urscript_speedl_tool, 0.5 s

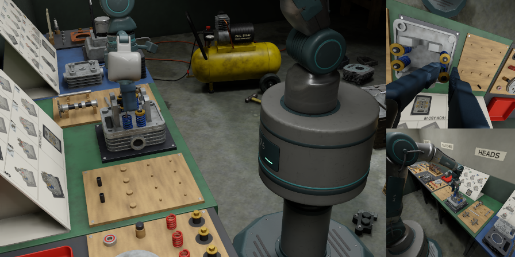R -172 512 983, 3 99 -16, 22 -16 -96, 23. Base. Camera 635, -2 51 86, 100 4 0

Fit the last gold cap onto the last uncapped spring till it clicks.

speedl(in_tool([0.001, 0.000, 0.002, 0.01, 0.00, 0.02]), a=5)
rq_move(218)
set_base([0.000, 0.000, 0.000])
